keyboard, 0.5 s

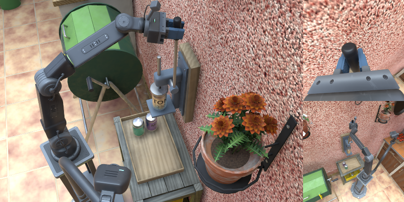R 76 721 800, 99 15 -3, -4 0 -100, 25. Camera 1593, -2 81 58, 100 2 0

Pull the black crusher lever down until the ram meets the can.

> a37 f2 s11 i2 l6 x11
